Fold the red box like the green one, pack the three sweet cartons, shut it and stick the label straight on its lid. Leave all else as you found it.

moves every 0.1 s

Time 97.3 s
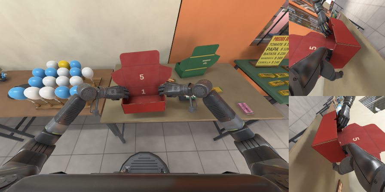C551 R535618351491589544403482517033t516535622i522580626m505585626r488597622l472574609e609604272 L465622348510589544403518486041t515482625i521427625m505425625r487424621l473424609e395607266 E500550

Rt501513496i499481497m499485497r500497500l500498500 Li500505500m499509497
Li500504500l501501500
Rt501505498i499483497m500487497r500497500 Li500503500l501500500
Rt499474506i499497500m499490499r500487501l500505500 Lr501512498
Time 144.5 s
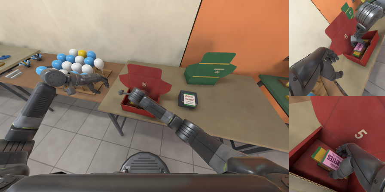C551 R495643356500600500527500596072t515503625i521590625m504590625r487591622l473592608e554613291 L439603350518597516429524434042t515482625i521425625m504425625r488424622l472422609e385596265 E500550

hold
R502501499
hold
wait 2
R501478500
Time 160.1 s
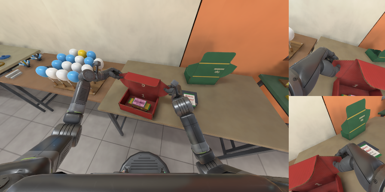C551 R535611358448557563577500563000t515540623i522552625m504555625r487559620l472551609e574629255 L460611387582557506508500400000t516458621i521444623m504442624r487439622l473440609e416609285 E500550

R498501497500499500500t503517493i499491496m501491496r500499500 L498501495500496500500t501489496m500505499
R495501495500498500500 L496501490500493500500t501488496i500504499m500506499r500504499l500502500
R491501493500501500500e497500498 L496501486500491500500m500506498
R489501493500506500500e491501500 L496501485500490500500t501487495i500505499l500502500
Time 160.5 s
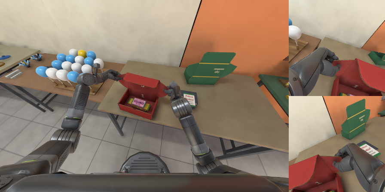C551 R533611356449558564578499563000t515540623i522552625m504555625r487559620l472551609e574629255 L459611383581557516519500402000t516457621i521444623m504442625r487439622l473442609e415613280 E500550

R487501493500509501500e487501503 L498502484499488500500i499506498m501507497l500502500
R485502493500511501500e486501507 L501502482499487500500t502487495r501505498
R484502494500512500500e486500511 L504502481499485500500
R483501496500512500500e485499515 L507502481500484500500i500507498r501503499
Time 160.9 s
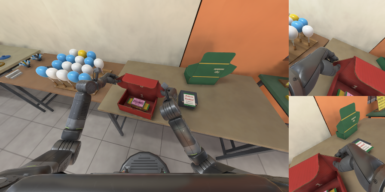C551 R529611354461558572587499549000t516541623i522553625m504554625r487559620l472551609e569629257 L458611376575558532539500408000t516456622i520443624m504443624r488442621l473444609e416619270 E500550

R484501498500512501500e485497517 L510502482500483500500m500507497r500501500l500501500
R484501499500512501500e485496518 L513502483499483499500
R484501499500512500500e483495519 L515502485499483499500i500509497m500506498r500501500e533515485
R484502499500512500500t501516494i498489496m500494497r501500501e478497515 L517502487500483500500e529511488
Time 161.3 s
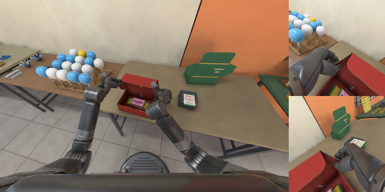C551 R524611353474557578595499532000t517540623i522554625m504552624r487559620l472551609e562628264 L462611370565557550561500421000t518457622i521443624m504445624r488443621l473444609e428626262 E500550

R485502500500512500500e473497511 L519503489500484500500t500486494m500504499e526508491
R484503500501512501500 L519504489500484499500e523506491
R485509495505511501500t501518493i499488495m501496498r500499500 L514509485503488496500e511506481
R486516488509509502500i500489495m501497498e492502492 L509516481507494493500e496507468
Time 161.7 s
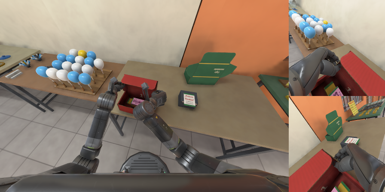C551 R519612351489552584599499514000t517540624i521554625m504552624r488558621l472551609e552627266 L466612365553553566577501437000t518457622i521440625m504443625r488444621l473445609e437629256 E500550

R489521483511507502500e502505486 L503522480508500492500t498486493e482505462
R493524482511505502500t499517493i499489496r500499500e506506481 L499525481508504491500e479502461
R497525484511503501500 L496525486507508492500t498487494m501507497e480499464
R501522487509503501500i498487495m500494497r500499500 L495523490506509493500t499490496i499509497m500506497e479497474
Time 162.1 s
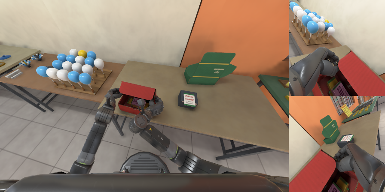C551 R517619344495536593600499506000t517540624i521554625m504554625r488557621l472551609e555629259 L463620359561537570575501434001t517457622i522440625m504442626r488444621l473445609e430630240 E500550

R502515493 L497515495503507496500t500497499i500503499m500502499e483497487
L501508499500504498500t501500500i500499500m499500500r500499500l500499500
R501505501500500500500 Lt501501500i500497501m500499500r500498500l500498500
Lt501502500m500498500r500497500l500497500
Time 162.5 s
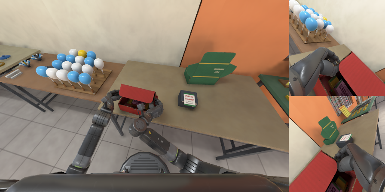C551 R517621343496533594600500504000t517540624i521553625m504553624r488557621l472551609e556630257 L463622357565534568572500431004t517459622i522438625m503441626r488443621l473443609e426630236 E500550

Li500497500m500498500r500497500l500497500
R501504501 Lt500507501i500494500m500493500r500493500l500493500
Lt499509501i500493499m501492499r500493501l500492500
Rt499517493m500495498r500499500 Lt498509502i499494500m501493499l499492500
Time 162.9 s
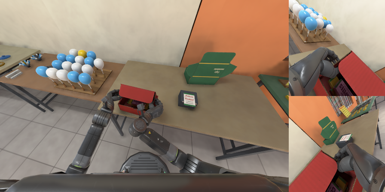C551 R517621343496533594600500504000t516540624i521553625m504553624r488557621l472551609e556630257 L463622357566534567572500430019t517466623i522431625m504433625r488435621l473435609e426630237 E500550

Lt498507501i499498500m500497499
L500501498t498505501i500501500m499500500r500498500l500497500
L496500486i500504500m500501500
L491499474t500503500i500502500r500498500l500498500
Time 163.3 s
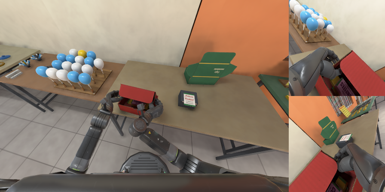C551 R517621343496533594600500504000t516539624i521553625m504553625r488556621l472551609e556630257 L462622353566535567572500430025t515472624i521432625m504432625r488433621l473431609e425629234 E500550

L483497472t500502500
Rt498518492m501496498r500499500 L475495478t500503500i500498500m500498500r500497500l500497500
L462493493e459482490
L456491506500501502500t500503500i500497500m500497500r500497500l500497500e449477505
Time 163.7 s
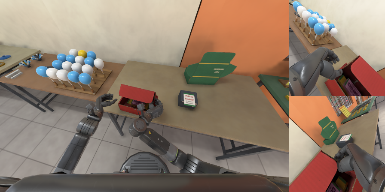C551 R517621343496533594600500504000t516539624i521553625m504553625r488555621l472551609e556630257 L449619346566535567571500430029t515475624i521431625m504431625r488430621l473428609e414624225 E500550

L463486511498505507500t500503500r500498500l500497500e442470517
L478482510496509512500t500503500i500498500m500498500r500498500
L492479508495512514500t500503500i500498500m500497500r500497500l500498500
L502482506495512515500i500498500l500498500
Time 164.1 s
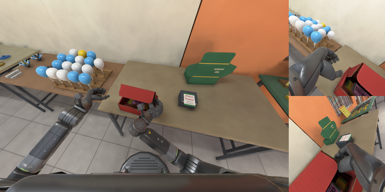C551 R518621343496533594600500504000t516539624i521553625m504553625r488555621l472551609e556630257 L441611349567550555560507421036t515479624i521428625m504428625r488427622l473425609e390610234 E500550

L505483505496512515500t500503500i500497500m500497500r500497500l500497500
L507482504495512515500
L507482504495511515500t500503500i500497500m500497500r500498500l500497500
L507483504495511515500r500498500
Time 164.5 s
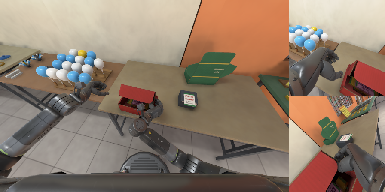C551 R518621343496533594600500504000t516539624i521553625m504553625r488555621l472551609e556630257 L443604350562567540544513411042t515481624i521425625m504424625r488424622l473422609e378594246 E500550

L507484504495512515500t500503500i500497500m500497500r500497500l500497500
L507483504496512515500
L508483504496512514500t500503500i500497500m500498500r500497500l500497500
Rt497518493m500497498r500499500 L509484503495512514500m500498500
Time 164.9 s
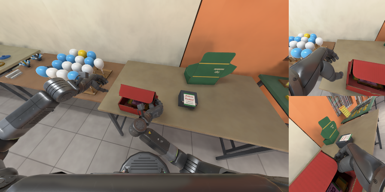C551 R518621343496533594600500504000t516539624i521553625m504553625r488555621l472551609e556630257 L446597351551582525524514404048t514484624i521422625m504422625r488421622l473419609e375585258 E500550

L511486503495512515500t500503500i500497500m500497500r500497500l500498500
L514488504496512515500
L519491504496512515500t501503500i500497500m500497500r500497500l499497500
L525496503495511515500
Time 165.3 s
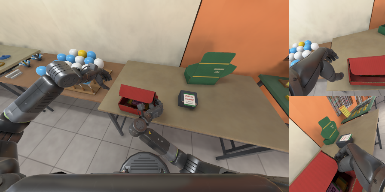C551 R518621343496533594600500504000t516539624i521553625m504553624r488554621l472551609e556630257 L451592352535593511504510401054t515487624i521418625m504418625r488418622l473416609e380582273 E500550

L535504503495511515500t500504500i500497500m500497500r500497500l500497500
L545512503496511514500t500503500
L551517502496511514500t500504500i500497500m500497500r500496500l500497500
L553519501496511514500t500502500r500498500
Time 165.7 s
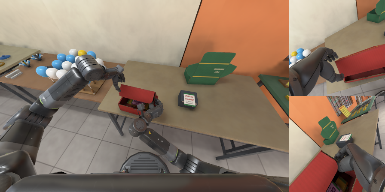C551 R517621343496533594600500504000t516539624i521553625m504553624r488554621l472551609e556630257 L470598352515599500486502401061t515491624i521415625m504415625r488414622l472412609e394584291 E500550

L550518501496511513500t500504500i500496500m500496500r500496500l500497500
L544516501497509512500
L530511501498506508500t500502500r500498500
L516506500499503504500
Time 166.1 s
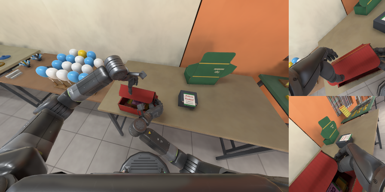C551 R517621343496533594600500504000t516539624i521553625m504553624r488554621l472551609e555630257 L485603353499600494474494404067t515494624i521412625m504412625r488412622l473410609e411584303 E500550

L506504500
L503502500500501500500
Ri499488495m500497499r500499500
hold
hold
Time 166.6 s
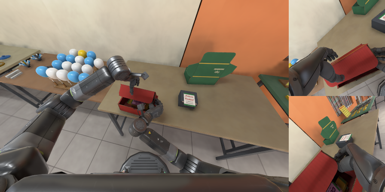C551 R517621343496533594600500504000t516539624i522553625m504553625r488553621l472551609e556630257 L486604353498600494473494404067t515494624i521412625m504412625r488412622l473410609e413584304 E500550

L498507500499500500500
L497513500498501500500
L497516500498502500500e494502496
Rt497514495i499491497m500498500r500499500 L497515500499502501500
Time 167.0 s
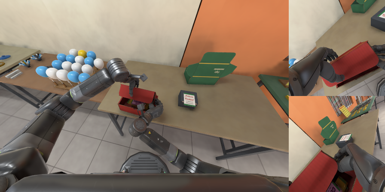C551 R517621343496533594600500504000t516539624i522553625m504553625r488553621l472551609e556630257 L485608352498600492472492404067t515494624i521412625m504412625r488412622l473410609e411585303 E500550

Rt499505499i500497499m500499500r500499500 L498509500
Rt500499500i500501500m500501500r500501500l500501500
Rr500502500l500502500 L500502500
Rt500499500i500502500m500502500r500503500l500503500 L500502500499500500500i500501500
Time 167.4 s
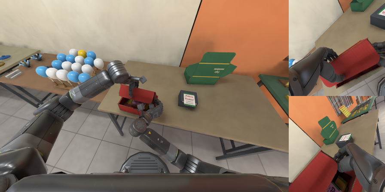C551 R517622343496534594600500504002t516537624i522554625m504554625r488553621l472552609e556630256 L484610352497600492471492405068t515494624i521411625m504411625r488412622l473410609e410585302 E500550

Rt500498500i500502500m500503500r500504500l500503500 Lm500501500
Rt500494500i500507500m500507500r500507500l500506500
Rt499491500i500510500m500510500r500509500l500511500 Li499501500
Ri499509500m500509500r500509501 Lm500501501
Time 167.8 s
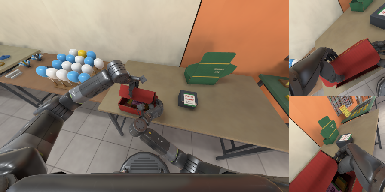C551 R517622343496534594600500505014t515532624i522561625m504561625r488561621l472559609e556630256 L484610352498600491471491405068t515494624i521412625m504412625r488412622l473410609e410585302 E500550

Rl500509500
Li500502501
hold
R499501497t500499500i500501500m500501500r499501500l501502500 Lm500502500
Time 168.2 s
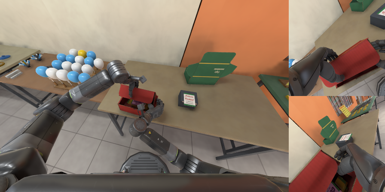C551 R517622343496534594600500505023t515528624i521566625m504566625r488566622l472568609e556630256 L484610352498600492471491405067t515494624i521412626m504412626r488412622l473410609e410585302 E500550

R496500486 Li500502500
R493499473t500498500i500502500m500502500r500502500l500502500
R497497466
R507496467t500498500i500502500m500502500r500502500l500502500e503504469
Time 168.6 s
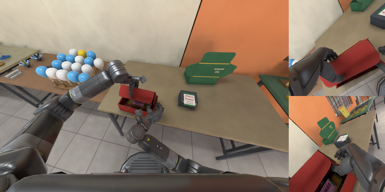C551 R516621333496534594600500505027t515526624i521568625m504568625r488568622l472570609e555631250 L484610352498600492471491405067t515494624i521412626m504412626r488412622l473410609e411585302 E500550

R525494473e517503468
R540493480499500499500t500498500i500501500m500501500r500502500l500502500e534500476 L500504499501500500500
R545494487498498494500r500501500 L500515497506500498500i500501499
R541496493496496488500e539495483 L499526495512500496500m500501499
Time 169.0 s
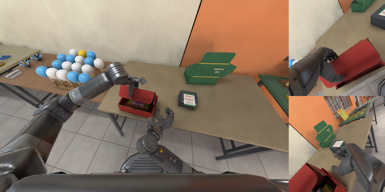C551 R530618324495536593600496506030t515524624i521569625m504569625r488570622l472572609e568631240 L484612352499600496471495404067t515494624i521413625m504413626r488412622l473410609e409587300 E500550

R531499498495495485500e528496484 L498531493514500496500m500500499
R524500501494495484500e525495491 L498530493514500496500
R520501504494495483500 L498527494513500496500
R518502505494494483500t500501500i500501500m500501500 L498524494513500495500i500501501
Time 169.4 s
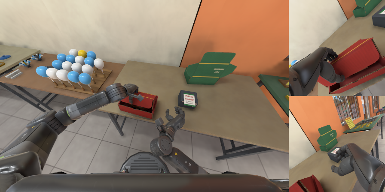C551 R542618324498544590595474515030t515524624i521569625m504569625r487570622l472572609e580629236 L484623351505599516471517406068t515495624i521412625m504412624r488412622l473410609e403596290 E500550

R517503505494494483500i500500501m500500501 L498521492513500495500m500501501
R517502505494494483500 L497517491511500497500
R517502504494495484500i500499500m500499500 L498509492500500500500t501498500
R517503504494495484500r500499500l500499500 L498500495489500503500i500502500m500501500r500502500l500501500
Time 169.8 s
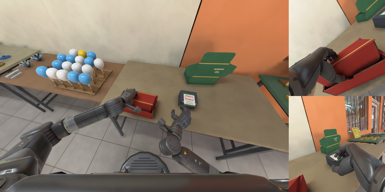C551 R549618326502552585584453527030t515525624i521569626m504569626r487570622l472572609e591625237 L483628348509595528472530409070t515495624i521410625m504410625r488412622l473410609e399601282 E500550

R517503505494494483500e528486505 L499496497485500505500t500494500i500504500m500503500r500505500l500504500
R517503505494494483500e529484506 L499498497484500505500t500492500i500505500
R517502504494494484500 L499505496487500504500m500505500
R517502504494494484500 L499513495490500503500m500505500l500501500
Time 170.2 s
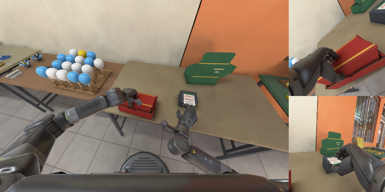C551 R557620328509558581567437538029t515525624i521569625m504569625r488569622l472571609e603618239 L482627346503600508471509405065t515491624i521412625m504408625r488416622l473414609e402597288 E500550

R516502504494494483500 L499519495t500497500r500502500l500502500
R516502504494495483500t500501500r500499500l500499500 L499520496t500499500
R517503504493494484500t501505499i500497500m500499500 L499515497t500499500i500502500
R517503504493494484500t500501500i500499500 Lt500501500i500500501m500504500r500496500l500499500
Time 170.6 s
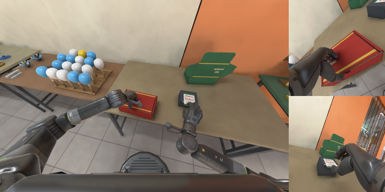C551 R565620329517563576546427550027t515526624i521568625m504568625r488568622l472571609e613611240 L482632344502600504471505404063t515490624i521415625m504410625r488418622l473416609e402598287 E500550

R517503504494494483500e523477505 Lt500505500i500498500r500494500l500496500
R516503504494494484500i500499500e521477506 Lt500505500i500497500m501504500
R515503504494495485500i500499500e518478504
R512502504495496487500i500501500 Lt500501500
